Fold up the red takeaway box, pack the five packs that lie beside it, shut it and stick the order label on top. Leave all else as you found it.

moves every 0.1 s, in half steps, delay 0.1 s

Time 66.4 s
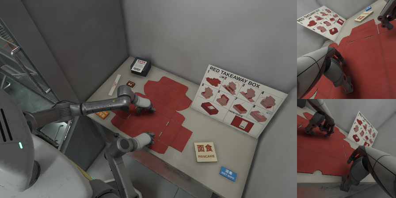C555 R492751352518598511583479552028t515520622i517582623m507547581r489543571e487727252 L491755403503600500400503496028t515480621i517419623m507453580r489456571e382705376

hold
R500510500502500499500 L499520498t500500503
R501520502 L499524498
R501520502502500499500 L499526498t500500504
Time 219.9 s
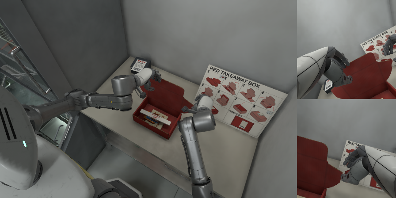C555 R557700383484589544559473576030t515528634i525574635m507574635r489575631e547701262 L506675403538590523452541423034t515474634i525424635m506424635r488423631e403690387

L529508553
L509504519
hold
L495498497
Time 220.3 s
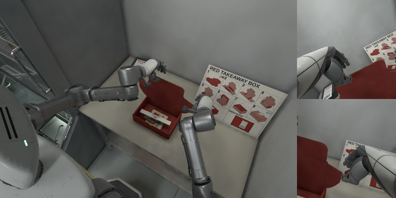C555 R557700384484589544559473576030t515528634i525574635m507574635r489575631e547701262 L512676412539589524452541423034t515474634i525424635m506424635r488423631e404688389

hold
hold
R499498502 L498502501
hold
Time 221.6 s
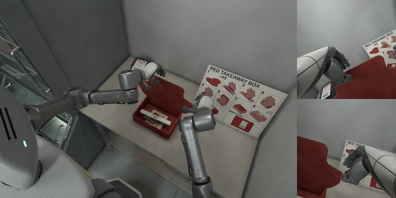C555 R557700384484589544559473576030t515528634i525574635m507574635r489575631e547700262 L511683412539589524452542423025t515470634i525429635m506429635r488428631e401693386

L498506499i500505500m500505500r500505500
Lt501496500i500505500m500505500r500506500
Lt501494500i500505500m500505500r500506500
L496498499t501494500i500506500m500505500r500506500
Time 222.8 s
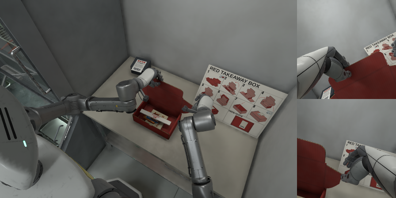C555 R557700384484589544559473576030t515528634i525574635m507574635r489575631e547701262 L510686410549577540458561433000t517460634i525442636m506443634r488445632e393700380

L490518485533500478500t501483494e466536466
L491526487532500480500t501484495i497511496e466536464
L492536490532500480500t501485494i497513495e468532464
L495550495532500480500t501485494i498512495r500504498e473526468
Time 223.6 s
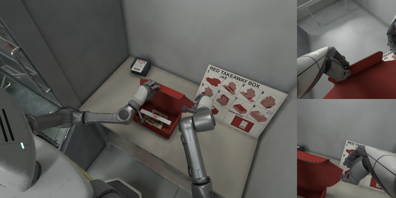C555 R557700384484589544559473576030t515528634i525574635m507574635r489575631e547700263 L508698408566532568483594472000t517457634i525443635m507441635r489442633e384709370

Lt502484494i498507498m500505498
Lt502484494r500506497
Lt502484494
L500508500t502483494i499508497
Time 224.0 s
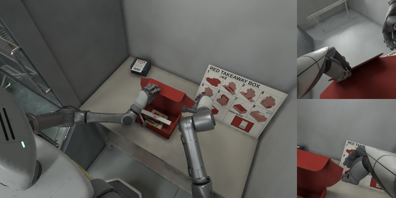C555 R557700384484589544559473576030t515528634i525574635m507574635r489575631e547700262 L508701408567525570487597478001t517459634i524443636m507441635r489441633e385709371

L500506500495502503500t501487495i499506497m499505498r500504498
L497494497485500508500t500496498i500502499m500502499r500502500
L494480492475500514500t500501500i499500500m501500500r500500501
L491470489473500517500i500499500m500499500r500499500
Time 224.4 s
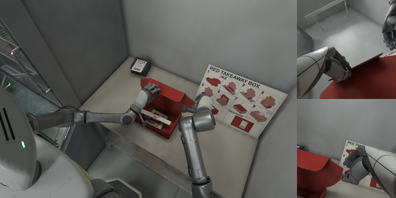C555 R557700384484589544559473576030t515528634i525574635m507574635r489575631e547700262 L508700408566532568483594472002t517460634i525442636m507440635r489440633e383710369

L491466489471500515500t500501500
L493466494471500515500i500499500m500499500r500499499e514502495
L497470497473500516500t500503500i499497500m500497500r500497500e520494510
L498470499475498516500t499506500i500491500m500494500r500492499e526488517
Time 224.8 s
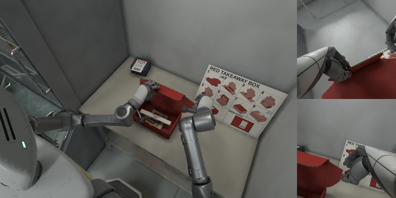C555 R557700384484589544559473576030t515528634i525574635m507574635r489575631e547701262 L507695406561553558472584453005t517461634i524440636m507439635r489439632e385711367

L497468497475498516500t499509500i500488500m500491500r500491499
L484454475477500517500t498510500i501489500m500490500r500491499
L469446461478500513500t499506500r500493500
L454474500475500510500r500496500e492484521
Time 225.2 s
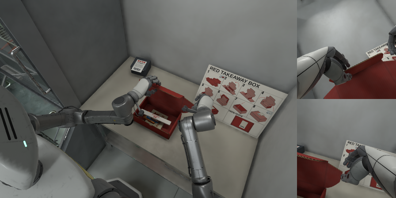C555 R557700384484589544559473576030t515528634i525574635m507574635r489575631e547701262 L505687403554570547463570439027t515471634i525427636m507428635r489428631e390709371

L447510552469498508500m499499500e463480529
L443528582467498508500e448478532
L448530579469498506500e450478530
L467516547481498503500
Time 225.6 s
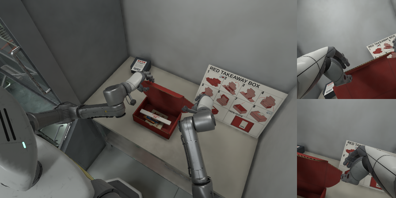C555 R557700384484589544559473576030t515528634i525574635m507574635r489575631e547701262 L494690413549582530459552425030t515472634i525426636m506426635r489425631e380704377

L486502513
hold
hold
hold
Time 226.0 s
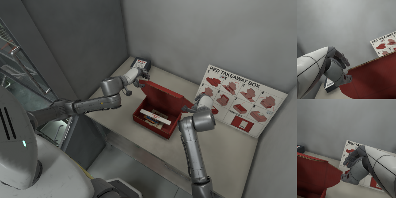C555 R557700384484589544559473576030t515528634i525574635m507574635r489575631e547701262 L491692416548584525459547422030t515472634i525426636m506426635r489425631e379704378

hold
Le508510488
L498498499e521528466
Le534538449
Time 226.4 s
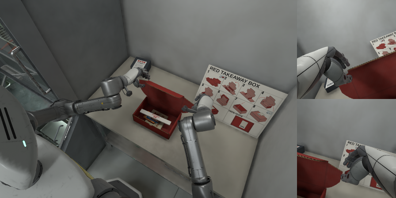C555 R557700384484589544559473576030t515528634i525574635m507574635r489575631e547700262 L491692416548584525459547422030t515472634i525426636m506426635r489425631e381706374

Le540540443
Le537532448
hold
hold
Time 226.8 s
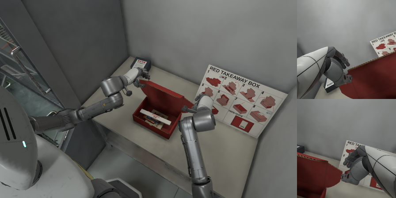C555 R557700384484589544559473576030t515528634i525574635m507574635r489575631e547700262 L491692416548584525459547422030t515472634i525426636m506426635r489425631e387713364

hold
L474514534485500502500
L453528568472500505500
L442534584465500505500
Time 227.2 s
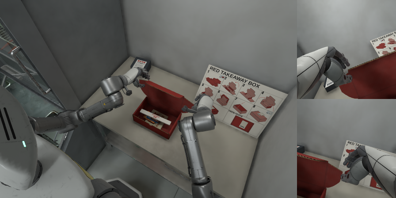C555 R557700384484589544559473576030t515528634i525574635m507574635r489575631e547700262 L488694421547586519459541419030t515472634i525426636m506426635r489425631e384711368

L446530579468498504500
L467516547481498503500
L486502515
hold
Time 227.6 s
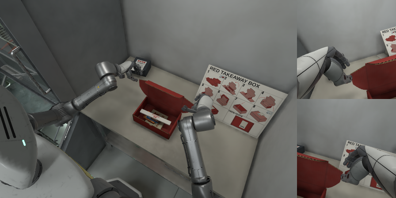C555 R557700384484589543559473576030t515528634i525574635m507574635r489575631e547700262 L480700434545589503458524412030t515472634i525426636m506426635r489425631e379707374

hold
hold
hold
R487514509498500499500t500503500i500496500m500497500r500497500 L508514492t500497500i500504500m500503500r500504500
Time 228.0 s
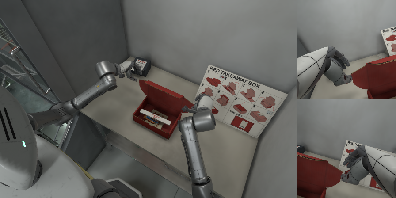C555 R557700384484589544559473576030t515528634i525574635m507574635r489575631e547700262 L479700434544590503458524412030t515472634i525426636m506426635r489425631e379707374

R479530517496500501500t501504500i500495500m500496500r500496500 L519530482t501495500i500506500m500505500r500505500
R478536521496500501500t501504500i500494500m500496500r500496500 L524536480i500506500m500505500r500505500
R478532519498500501500t501504500i500494500m500496500r500496500 L521534483t501496500i500506500m500505500r500505500
R485520510498500501500i500494500m500496500r500496500 L511520489i500506500m500505500r500505500
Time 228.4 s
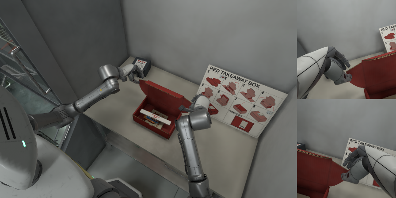C555 R553706388483590541559476577021t516532634i525568636m507570635r489570631e543703266 L484706431544590503458524412019t516468634i525432636m506431635r489431631e382710369

Rt500503500i500494500m500496500r500496500 L502506494t500497501i500506500m500505500r500505500
Rt500503500i500494499m500496500r500496500 L499498498500498500500t501497501i500506500m500505500r500505500
Rt501503500i500494499m500496500r500495500 Lt501495500i500506500m500505500r500505500
Rt501504500i500495500m500496500r500495500 Lt501494500i500506500m500505500r500505500
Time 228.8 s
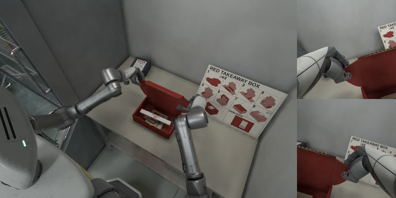C555 R552708388483590540559477577010t516536634i525560635m507565635r489565631e543703267 L485708430544590504459524412009t516464635i525440636m506438635r489437631e383710368

R499498498500502500500i500496500m500495500r500495500 L497498497500498500500t501494500m500505500r500505500
R492498492497516503500t501504500i500496500m500495500r500495500 L493498488496486501500t501494500i500503499m500505500r500505500
R484498483494530507500t501503500i499500500m500495500r500495500 L489498478491470502500t501495498i499505498m500501499r500506500
R480498480494536509500t501504500m500495500r500496500e465522522 L488500474489464503500t501488495i498509497m500503498r500506500
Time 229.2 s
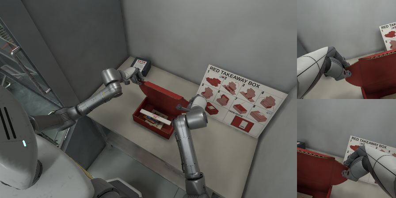C555 R551708387484590540566479572002t517540634i526557636m507559635r489558631e539706268 L484708428544590505466521409000t517459635i526444636m506442636r489444632e386712365

R479498480494536509500t500506498i499495498m500499499r500494500 L493500473487464503500t502481492i497512495m500505496
R478500482493536511500t501513495i499491497m499497497r500498499 L495498474487464501500t502480492m500506497r500505498e540506484
R477500485494536513500t502519492i498489495m499495496r500496498 L496498476486464498500t502480492i497511495m500506497r500506497e527498501
R476500489496536515500t502518493i498490496r500496498 L498500477485464496500t502480492e524494504
